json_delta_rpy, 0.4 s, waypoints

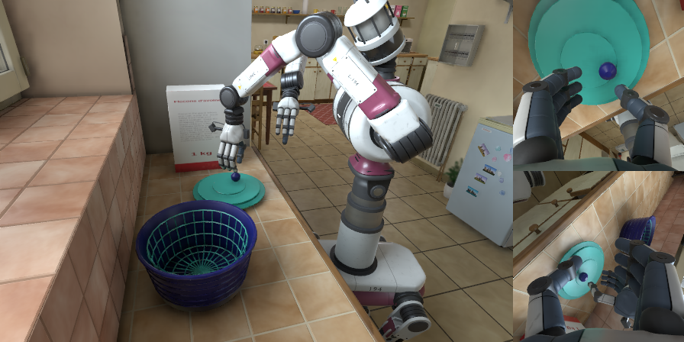R 358 -22 200, 12 74 -67, 10 66 74, 47, tips 0 -33 145, 23 31 147, 0 31 147, -23 31 147. L 533 34 114, 1 1 -100, -44 -90 -1, 47, tips 0 33 145, 23 -32 147, 0 -32 147, -23 -32 147. Camera 441 964 567, 1 -89 -46, -100 -3 2

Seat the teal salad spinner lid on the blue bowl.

{"right": {"position": {"x": 0.3, "y": 0.4, "z": 0.0}, "rotation": {"roll": 0.4, "pitch": 0.2, "yaw": 0.0}, "thumb": {"thumb_x": 0.0, "thumb_y": 0.5, "thumb_z": 0.0}, "index": {"index_x": 0.0, "index_y": -0.1, "index_z": -0.1}, "middle": {"middle_x": 0.0, "middle_y": -0.1, "middle_z": -0.3}, "ring": {"ring_x": 0.0, "ring_y": 1.3, "ring_z": 0.0}}, "left": {"position": {"x": 0.3, "y": -17.5, "z": -6.5}, "rotation": {"roll": -0.6, "pitch": 0.5, "yaw": -5.4}, "grip": 0.38, "thumb": {"thumb_x": 0.0, "thumb_y": 0.5, "thumb_z": 0.2}, "index": {"index_x": 0.0, "index_y": -0.3, "index_z": 0.1}, "middle": {"middle_x": 0.0, "middle_y": -0.3, "middle_z": 0.1}, "ring": {"ring_x": 0.0, "ring_y": -0.3, "ring_z": 0.1}}}
